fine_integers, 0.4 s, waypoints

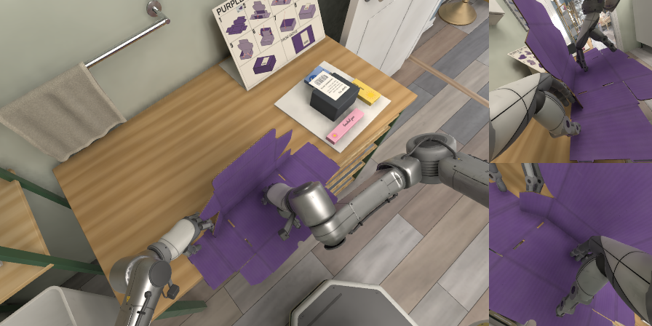R 521 -25 830, -18 -2 -98, 98 6 -18, 104, tips 9 -10 133, 25 112 135, 6 110 136, -11 113 132. L 605 193 838, -3 -25 -97, -35 91 -22, 45, tips 13 -20 135, 25 -80 135, 6 -81 135, -11 -82 131. Base. Camera 365 145 1627, 40 -21 -89, -62 -78 -9
52119,-2482,82972,-20679,-21891,2092,10370,882,-977,13280,2536,11237,13480,629,10979,13576,-1128,11330,13159,60482,19304,83845,5383,-29965,3703,4473,1350,-1999,13464,2494,-8043,13544,626,-8141,13525,-1128,-8188,13144,0,0,0

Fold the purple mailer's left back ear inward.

51913,-2540,81649,-20287,-21587,2640,10370,865,-986,13275,2543,11243,13478,828,13040,13237,-1125,11328,13162,57915,17465,83767,5488,-32693,6196,4576,1357,-1991,13468,2530,-8153,13498,625,-8150,13529,-1128,-8216,13145,1,2,1
